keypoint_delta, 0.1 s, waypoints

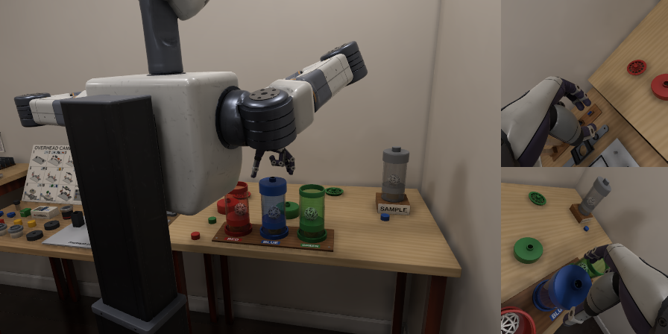R 51 348 1039, 0 100 0, 97 0 23, 96, tips 16 -13 123, 23 106 124, 6 106 126, -10 41 66, -22 40 59. L -318 298 1302, 0 100 1, -49 1 -87, 32, tips 15 -24 124, 24 -70 125, 6 -70 125, -10 -40 66, -22 -39 60. Base. Camera 1391, -1 30 95, 100 5 0

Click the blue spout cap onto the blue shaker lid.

R500499500500501499499501501t500500500i500501500m500500500r500500500l501499501 L501500501502499504498500496t500500500i500500500m500499500r500500500l500500500 B500500500
